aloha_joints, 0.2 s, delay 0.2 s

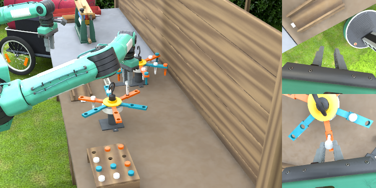R joints 110 16 -111 76 -68 80 39, 676 -60 194, 1 0 -100, -26 96 -1, 21. L joints 102 72 -80 124 105 -105 5, 438 343 256, 1 -1 -100, -77 -64 0, 28. Torso joints 590. Base. Camera -44 -1518 1038, 42 77 -49, 88 -47 1
[1.772, 1.248, -1.390, 2.165, 1.833, -1.827, 0.084, 0.25, 1.922, 0.287, -1.945, 1.323, -1.188, 1.397, 0.674, 0.19, 0.590, 0.000, 0.000, 0.000]

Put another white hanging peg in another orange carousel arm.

[1.772, 1.249, -1.390, 2.166, 1.833, -1.827, 0.084, 0.25, 1.855, 0.282, -1.974, 1.338, -1.240, 1.328, 0.695, 0.00, 0.590, 0.000, 0.000, 0.000]
